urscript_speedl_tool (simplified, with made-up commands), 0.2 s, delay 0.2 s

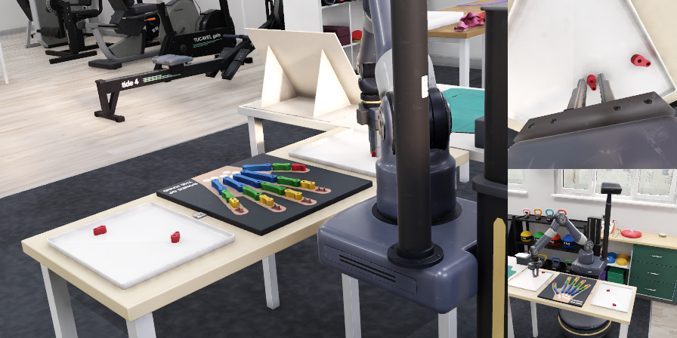R 260 557 1706, 1 100 0, 24 0 -97, 25. Base. Camera 1375, -3 32 95, 100 10 0

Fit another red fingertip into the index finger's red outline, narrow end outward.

speedl(in_tool([0.000, 0.000, 0.000, 0.00, 0.00, 0.00]), a=5)
rq_move(255)
set_base([0.000, 0.000, 0.00])
